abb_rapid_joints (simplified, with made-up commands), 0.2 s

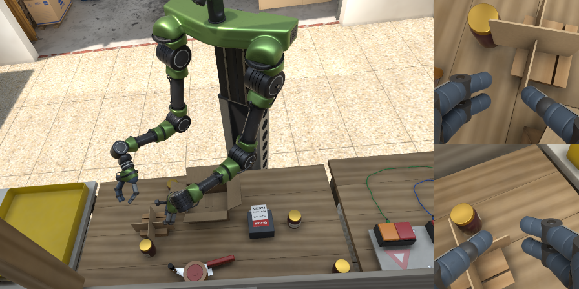R joints 16 5 102 56 -89 53, 621 -231 1031, 71 15 -69, 22 -98 1, 26, tips 0 -22 146, 12 21 146, -12 22 147. L joints -16 17 85 45 -98 55, 583 -31 972, 37 -31 -88, -74 -67 -7, 28, tips 0 23 146, 12 -22 147, -12 -22 147. Torso joints 744. Base. Camera 955 651 2273, -50 -41 -76, -52 85 -12
T_ROB_R: MoveAbsJ [15.9,5.5,102.4,55.9,-89.1,52.7], v10, fine, tool0;
T_ROB_R: g_MoveTo 26.3;
T_ROB_R: Set_thumb [0.0,-22.1,145.6];
T_ROB_R: Set_index [11.5,21.1,146.4];
T_ROB_R: Set_middle [-11.5,21.6,146.7];
T_ROB_L: MoveAbsJ [-16.0,17.1,84.9,44.6,-98.5,55.1], v10, fine, tool0;
T_ROB_L: g_MoveTo 27.7;
T_ROB_L: Set_thumb [0.0,22.8,145.7];
T_ROB_L: Set_index [11.5,-22.0,146.5];
T_ROB_L: Set_middle [-11.5,-22.0,146.5];
Set_torso [744.5];
Set_base [0.0,0.0,0.0];

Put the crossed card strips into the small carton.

T_ROB_R: MoveAbsJ [16.1,5.3,102.5,56.3,-88.9,52.3], v10, fine, tool0;
T_ROB_R: g_MoveTo 26.6;
T_ROB_R: Set_thumb [0.0,-22.7,145.2];
T_ROB_R: Set_index [11.5,21.2,146.3];
T_ROB_R: Set_middle [-11.5,21.7,146.7];
T_ROB_L: MoveAbsJ [-21.6,25.5,70.2,42.5,-95.8,52.3], v300, fine, tool0;
T_ROB_L: g_MoveTo 27.9;
T_ROB_L: Set_thumb [0.0,23.1,145.7];
T_ROB_L: Set_index [11.5,-21.6,146.2];
T_ROB_L: Set_middle [-11.5,-21.6,146.2];
Set_base [0.1,0.0,0.0];
